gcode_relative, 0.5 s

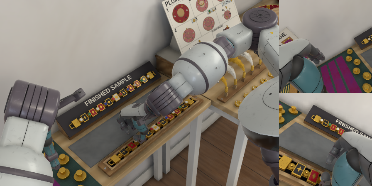R 671 -20 815, 0 11 -99, 100 -5 0, 12, tips 24 36 133, 26 81 135, 9 54 93. L 642 322 1079, 0 0 -100, -100 0 0, 119, tips 22 14 152, 30 -130 154, 6 -130 154. Base. Camera 72 514 1689, 55 -53 -64, -73 -69 -5

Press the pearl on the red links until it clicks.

T1 G91 G1 X-1.9 Y-0.1 Z-13.8 A0.0 B-0.3 C0.1 S13.3
T1 M100 (thumb) 0.3 -1.3 1.1
